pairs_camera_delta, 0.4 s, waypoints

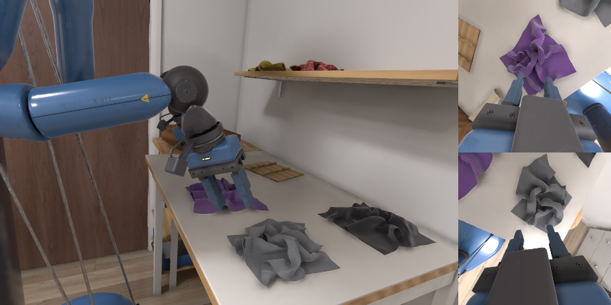R 8 91 509, 35 86 36, 88 -18 -44, 50. L -65 24 752, 35 86 36, -51 50 -70, 44. Base. Camera 336, 8 -96 -25

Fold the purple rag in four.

R: position x=-22 y=-7 z=+58 rotation rx=+5.1 ry=+10.8 rz=+15.2 grip=-7 | L: position x=-18 y=+4 z=+27 rotation rx=-10.7 ry=-22.3 rz=-0.2 | base forward=+0 left=+0 turn_left=+0.0
